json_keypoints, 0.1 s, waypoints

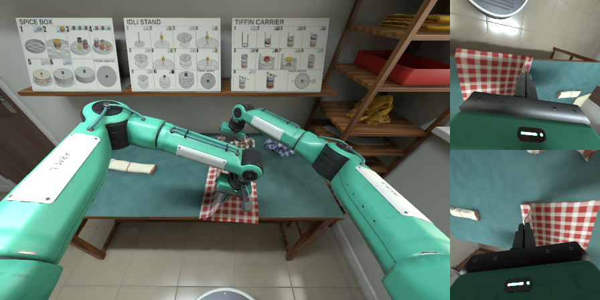R 740 5 947, 2 39 -92, -1 -92 -39, 2. L 448 10 942, 2 39 -92, 1 92 39, 2. Base. Head 0 42. Camera 141 0 1465, 74 0 -67, 0 -100 0
{"right": {"points": [737.4, -42.4, 1057.1, 740.1, 14.9, 951.1, 739.8, -5.3, 942.5]}, "left": {"points": [445.4, -35.9, 1052.9, 447.7, 20.6, 946.4, 447.5, 0.4, 938.0]}, "base": [0.0, 0.0, 0.000], "head": [0.000, 0.733]}

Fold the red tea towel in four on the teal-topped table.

{"right": {"points": [738.1, -71.0, 1041.7, 740.5, -14.1, 935.6, 740.3, -32.5, 927.6]}, "left": {"points": [446.8, -62.9, 1038.2, 448.3, -7.4, 931.4, 448.2, -25.8, 923.7]}, "base": [-0.2, 0.0, 0.000], "head": [-0.009, 0.732]}
